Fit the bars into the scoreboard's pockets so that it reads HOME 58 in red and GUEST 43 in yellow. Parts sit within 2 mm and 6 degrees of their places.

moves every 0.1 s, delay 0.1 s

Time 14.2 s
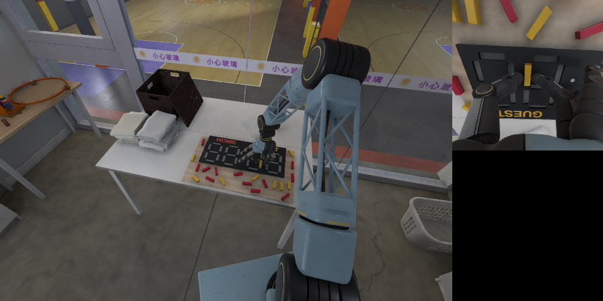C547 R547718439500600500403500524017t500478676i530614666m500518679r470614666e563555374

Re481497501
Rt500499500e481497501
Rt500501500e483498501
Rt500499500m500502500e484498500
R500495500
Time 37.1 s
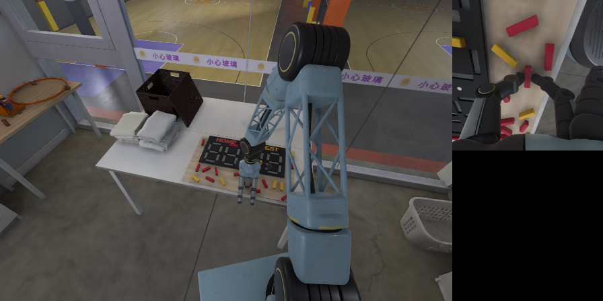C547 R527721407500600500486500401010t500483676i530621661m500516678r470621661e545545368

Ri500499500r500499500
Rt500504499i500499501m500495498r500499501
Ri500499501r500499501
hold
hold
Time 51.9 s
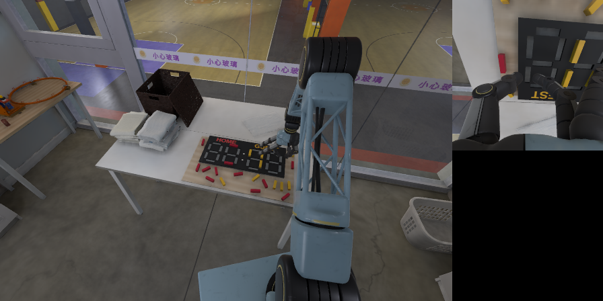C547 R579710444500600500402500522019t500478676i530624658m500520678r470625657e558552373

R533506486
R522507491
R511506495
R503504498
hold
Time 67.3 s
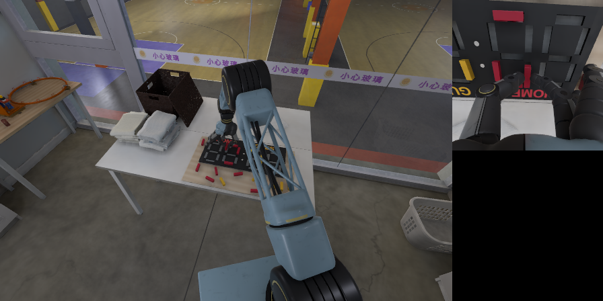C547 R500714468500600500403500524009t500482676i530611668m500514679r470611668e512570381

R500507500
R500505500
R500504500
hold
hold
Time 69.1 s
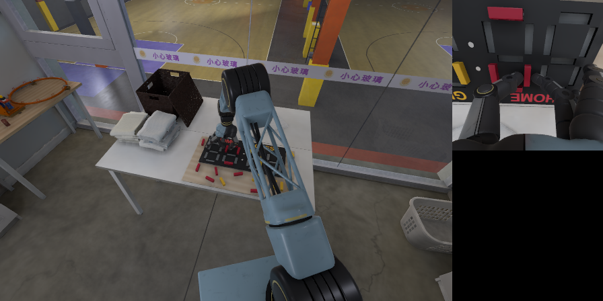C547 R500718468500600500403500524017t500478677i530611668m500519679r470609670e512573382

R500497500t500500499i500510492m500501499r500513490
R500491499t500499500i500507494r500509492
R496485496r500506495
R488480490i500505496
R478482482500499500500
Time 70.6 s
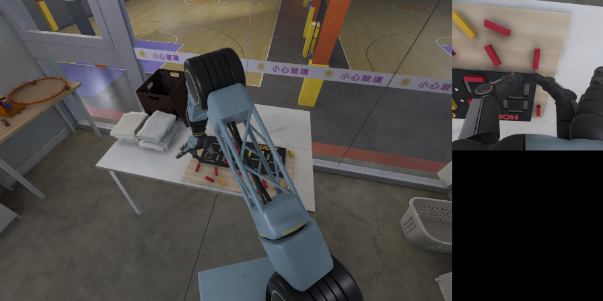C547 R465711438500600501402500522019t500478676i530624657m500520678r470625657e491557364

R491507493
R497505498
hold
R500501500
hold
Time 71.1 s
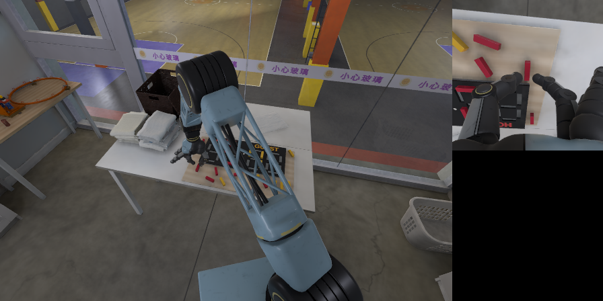C547 R460714434500600500402500521019t500478676i530624657m500520678r470625657e488558363

hold
hold
R500505500
R500510499500499500500
R500513499
R501513500
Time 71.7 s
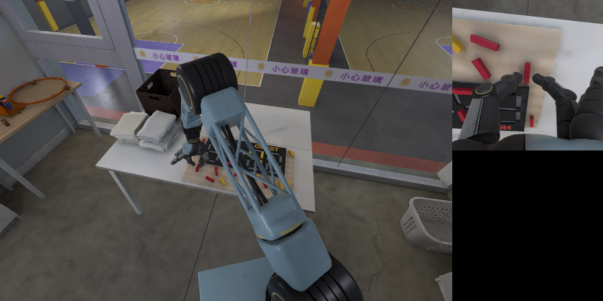C547 R460717434500600500402500520019t500478676i530624657m500520678r470625657e488560364

R501510501
R500507500
hold
R500501500
Rt500502500m500498500
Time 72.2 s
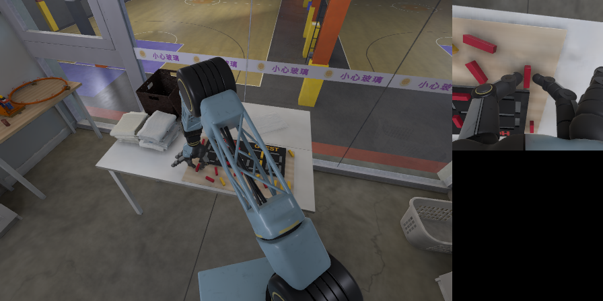C547 R460721434500600500402500520019t500478676i530624657m500520678r470625657e487563366

Rt500505500m500495500
R500501500
Rt500505500m500495500
Rt500505500m500495500
Rt500501499m500498499
Rt500502499i500497503m500496498r500497502
Ri500495505r500495504
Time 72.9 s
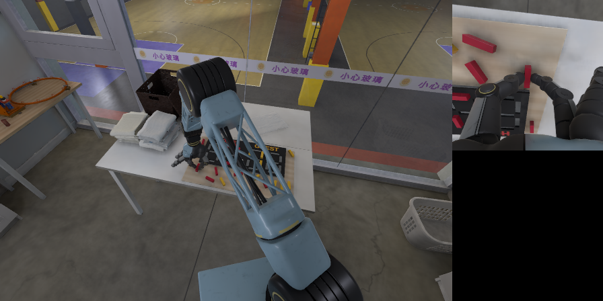C547 R460721434500600500402500520010t500482676i530624657m500515679r470625657e487563366

Rt500504499i500494505m500494498r500495504
Ri500495504r500492506
hold
R500498500i500501499r500493505
R501492500
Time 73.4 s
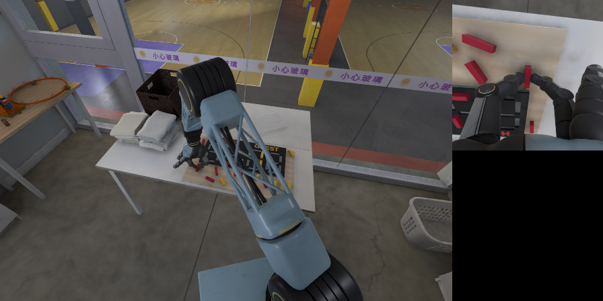C547 R460721434500600500402500520009t500482676i530615666m500515678r470615664e487563366

R502484500
R509478504
R518477509
R530483513500501500500
R537490516r500499501e519495506
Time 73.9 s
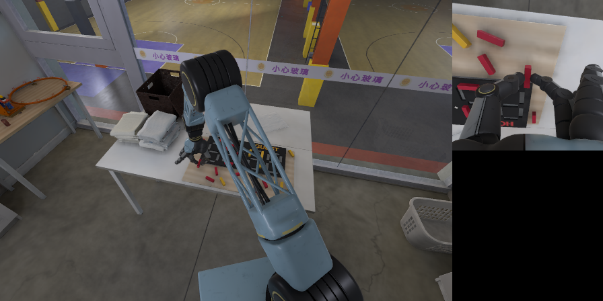C547 R464713436500600500402500520009t500482676i530613666m500515678r470612667e491557364

R540496518
R539500519500501500500
R539502518
R538503517
R533505515500501499500
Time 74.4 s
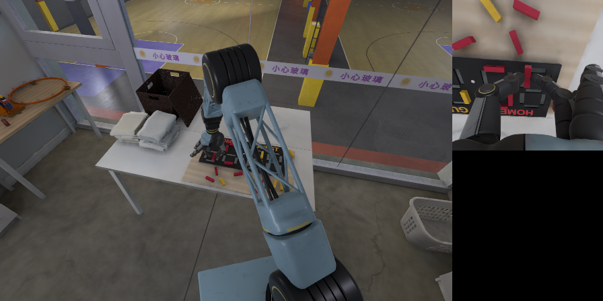C547 R484710445500600500402500522009t500482676i530613666m500515678r470611668e503556369

R525506512
R514506507
R506505502
R502504500
hold
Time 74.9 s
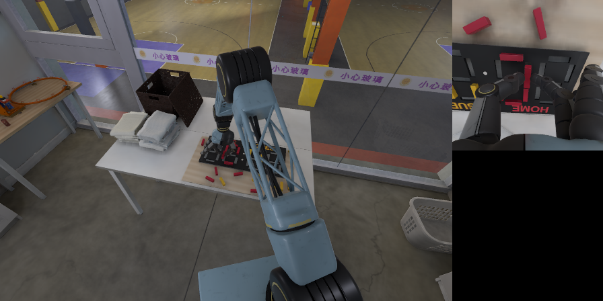C547 R496713450500600500403500522009t500482676i530613666m500515678r470611668e509559373

hold
hold
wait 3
R500504500
R500508500
R500509500
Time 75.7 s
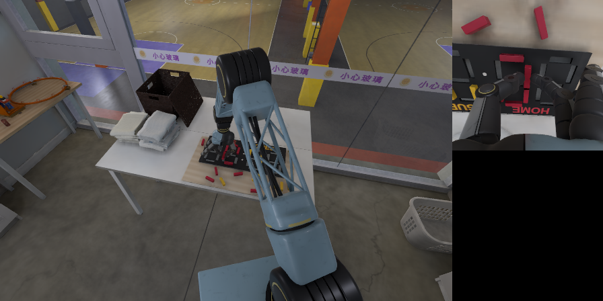C547 R496715450501600500403501523009t500482676i530613666m500515678r470611668e509560374

R500507500
R500505500
R500504500500500501500
R500502500
hold
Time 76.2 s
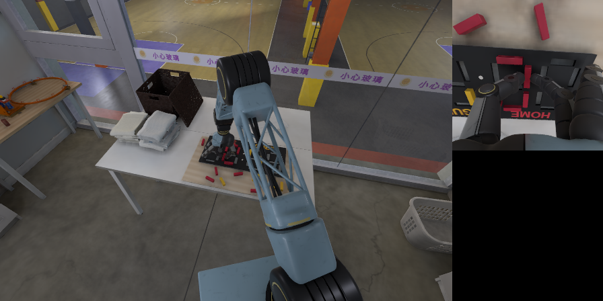C547 R496718450500600500403500523009t500482676i530613666m500515678r470611668e509562375

hold
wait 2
Rt500502499i500502499m500498499
Rt500499500i500501500m500499500
Rm500501500
Rt500499500
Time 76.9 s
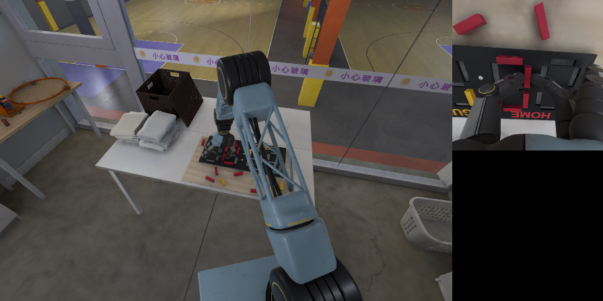C547 R496718450500600500403500523010t500482676i530614666m500515678r470611668e510562375

Rt500499500m500501500
Rt500498500m500502500
Rt500498500m500502500
Ri500506495r500507495
Ri500507495r500510493
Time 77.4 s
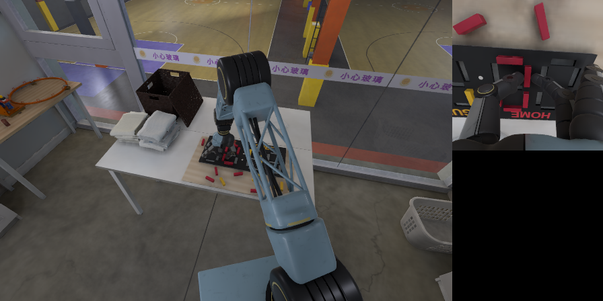C547 R496718450500600500403500523014t500480676i530613667m500517678r470611668e510562375

Ri500505496r500510492
R500497500t500498500i500505496m500502500r500507494
R500492500i500507494r500505496
R499487496500498500500
R495484489500494500500i500504496
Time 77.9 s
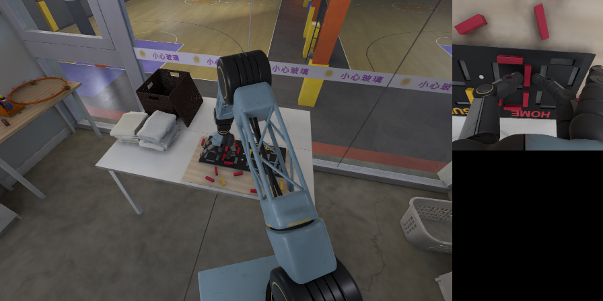C547 R496717450500600500403500522018t500478676i530620661m500519678r470623659e510561375

R491485480500490500500i500502498
R487491472500486500500
R486496468500484500500i500504496e494484486
R486500468500484500500i500504496e493487488
R486503470499485500500e495490491
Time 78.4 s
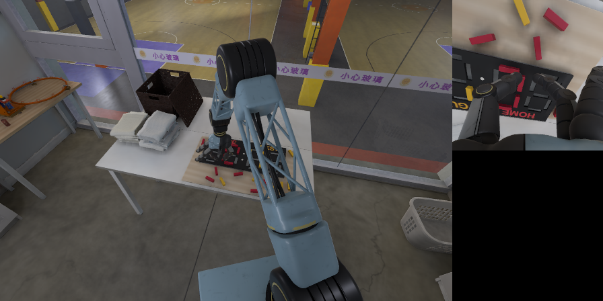C547 R490711439499600500400499502019t500477676i530622660m500520678r470624657e509552368

R489504476499488500500i500504496e497494495
R493505484500492500500e498498497
R497505491500496500500e499501500
R499504497e500502501
Re500502502
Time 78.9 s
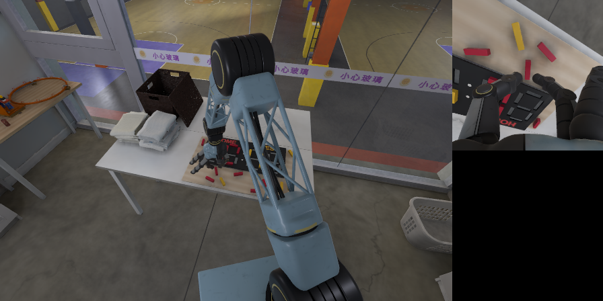C547 R486713428500600500402500483019t500477676i530622659m500520678r470624657e507549365

hold
R500500500
hold
hold
R500505500
R500510499
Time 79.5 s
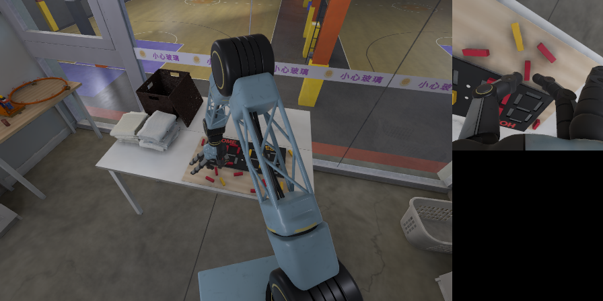C547 R485714428499600500402500483019t500477676i530622659m500520678r470624657e507550366

R500513499
R500512500
R500510500
R500508500
hold
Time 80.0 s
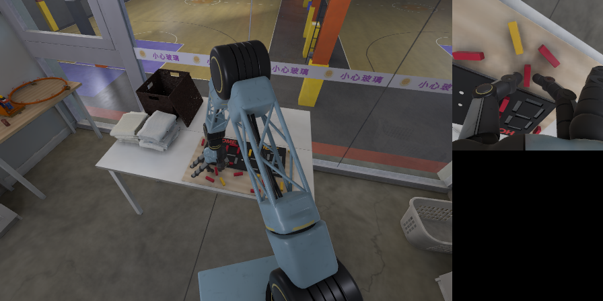C547 R485720427500600500401500483019t500477676i530622659m500520678r470624657e506554368

hold
Rt500503500i500503497m500498500
R500500500t500506500m500494500
hold
Rt500506500m500494500
R500500500t500502499m500498499
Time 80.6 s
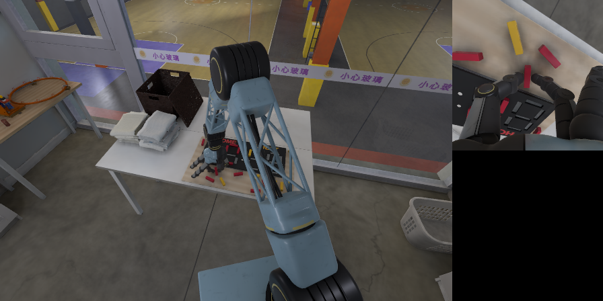C547 R485721427500600500401500483011t500481676i530621660m500516679r470624657e506554369

Rt500504498i500502498m500494497r500499501
Ri500499501r500496503
Ri500498502m500494498r500495505
Rt500504499i500498502r500495505
Rr500493505
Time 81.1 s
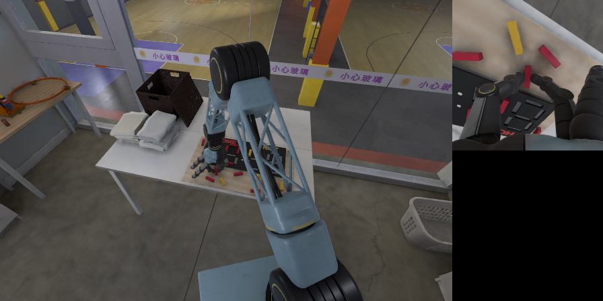C547 R485721427500600500401500483009t500483676i530619662m500515678r470620661e506554369

Ri500498501r500495504
R500499500r500499501
R500492500
R502485501
R509478506500504500500
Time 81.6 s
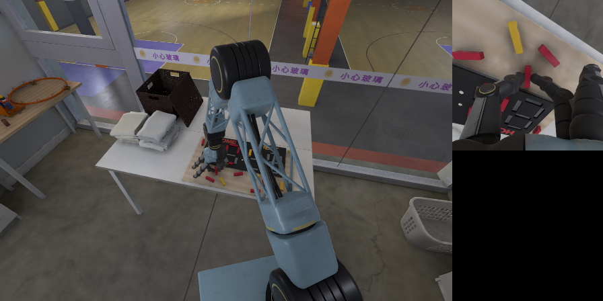C547 R485719427499600500402500483009t500483676i530612668m500515678r470616665e506553368

R519478512500508499500
R529483520500512499500
R537491525499515500500
R540498527499516500500
R539502526500516500500
